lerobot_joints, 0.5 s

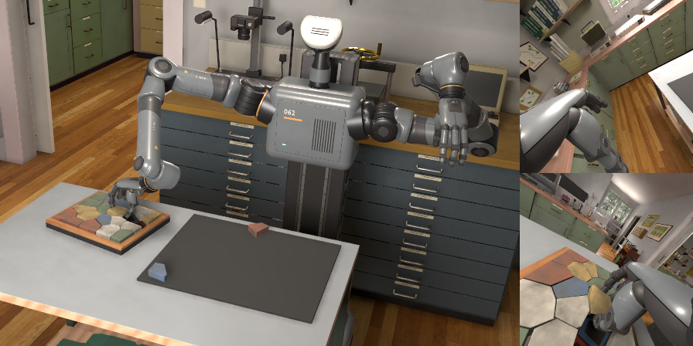R joints 92 87 -118 102 -118 95 -34, 435 -500 46, 1 -30 -95, -30 -91 28, 25, tips 17 17 124, 26 71 125, 6 45 63, -14 42 56. L joints -14 84 64 134 91 -108 48, 370 401 384, 0 0 -100, -96 -29 0, 96, tips 17 13 122, 29 -106 123, 6 -107 125, -18 -107 121. Torso joints 605. Base. Camera 1947 373 990, -87 -25 -42, -30 95 6
{"right_j1.pos": 92.0, "right_j2.pos": 86.9, "right_j3.pos": -117.7, "right_j4.pos": 102.2, "right_j5.pos": -117.6, "right_j6.pos": 94.5, "right_j7.pos": -34.4, "right_grip.pos": 26, "right_thumb_x.pos": 16.6, "right_thumb_y.pos": 16.9, "right_thumb_z.pos": 123.6, "right_index_x.pos": 25.7, "right_index_y.pos": 71.0, "right_index_z.pos": 124.6, "right_middle_x.pos": 5.6, "right_middle_y.pos": 44.8, "right_middle_z.pos": 63.0, "right_ring_x.pos": -13.5, "right_ring_y.pos": 42.5, "right_ring_z.pos": 56.1, "left_j1.pos": -13.7, "left_j2.pos": 83.7, "left_j3.pos": 64.0, "left_j4.pos": 133.8, "left_j5.pos": 91.3, "left_j6.pos": -107.8, "left_j7.pos": 48.4, "left_grip.pos": 100, "left_thumb_x.pos": 16.9, "left_thumb_y.pos": 12.7, "left_thumb_z.pos": 122.0, "left_index_x.pos": 29.1, "left_index_y.pos": -106.0, "left_index_z.pos": 123.5, "left_middle_x.pos": 5.6, "left_middle_y.pos": -106.9, "left_middle_z.pos": 124.6, "left_ring_x.pos": -18.0, "left_ring_y.pos": -107.0, "left_ring_z.pos": 121.0, "t1.pos": 605.4, "forward.pos": 0.0, "left.pos": 0.0, "turn_left.pos": 0.0}

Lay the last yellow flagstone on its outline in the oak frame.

{"right_j1.pos": 91.9, "right_j2.pos": 86.8, "right_j3.pos": -117.7, "right_j4.pos": 102.0, "right_j5.pos": -117.8, "right_j6.pos": 94.2, "right_j7.pos": -34.5, "right_grip.pos": 10, "right_thumb_x.pos": 17.6, "right_thumb_y.pos": 19.1, "right_thumb_z.pos": 123.5, "right_index_x.pos": 25.7, "right_index_y.pos": 69.1, "right_index_z.pos": 124.6, "right_middle_x.pos": 5.6, "right_middle_y.pos": 44.9, "right_middle_z.pos": 62.9, "right_ring_x.pos": -13.4, "right_ring_y.pos": 42.5, "right_ring_z.pos": 56.0, "left_j1.pos": -13.7, "left_j2.pos": 83.7, "left_j3.pos": 64.0, "left_j4.pos": 133.8, "left_j5.pos": 91.2, "left_j6.pos": -107.8, "left_j7.pos": 48.4, "left_grip.pos": 100, "left_thumb_x.pos": 16.8, "left_thumb_y.pos": 12.6, "left_thumb_z.pos": 122.0, "left_index_x.pos": 29.1, "left_index_y.pos": -106.0, "left_index_z.pos": 123.5, "left_middle_x.pos": 5.6, "left_middle_y.pos": -106.9, "left_middle_z.pos": 124.6, "left_ring_x.pos": -18.0, "left_ring_y.pos": -107.0, "left_ring_z.pos": 121.0, "t1.pos": 605.4, "forward.pos": 0.0, "left.pos": 0.0, "turn_left.pos": 0.0}
